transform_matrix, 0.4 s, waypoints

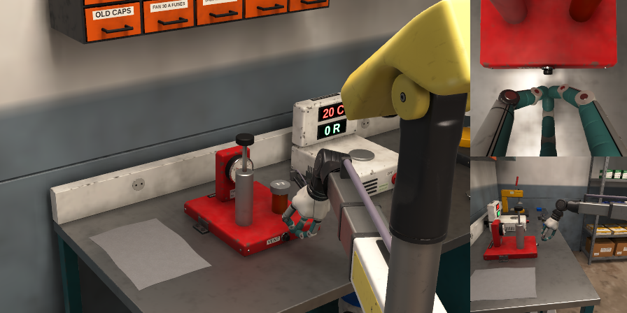R 762 -352 67, 45 1 -89, -45 -86 -24, 0, tips 0 -8 144, 7 3 144, -7 3 144. Camera -492 717 978, 75 -52 -40, -57 -82 1
matrix: 0.772 -0.449 0.450 0.762 -0.508 -0.862 0.011 -0.352 0.383 -0.237 -0.893 0.067; gripper: 0.000; thumb: 0.000 -0.008 0.144; index: 0.007 0.003 0.144; middle: -0.007 0.003 0.144

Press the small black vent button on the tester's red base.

matrix: 0.765 -0.445 0.465 0.762 -0.508 -0.861 0.011 -0.352 0.396 -0.245 -0.885 0.029; thumb: 0.000 0.003 0.138; index: -0.008 -0.005 0.135; middle: 0.007 -0.004 0.135
